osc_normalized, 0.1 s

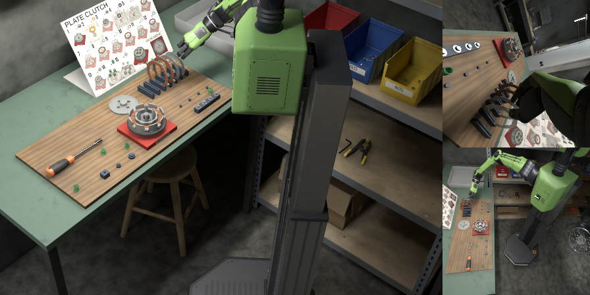R 298 -619 992, 51 -28 -82, 55 84 6, 13, tips 15 33 124, 23 61 125, 7 61 125, -10 40 66. Base. Camera 166 1281 2317, -1 -73 -69, -100 -2 4

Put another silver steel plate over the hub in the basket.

[0.005, -0.002, -0.013, -0.014, 0.012, -0.017, 0.73, 0.000, 0.000, 0.000, 0.000, 0.000, 0.000, 0.000, 0.000, 0.000, 0.000, 0.000, 0.000, 0.000, 0.000, 0.000]
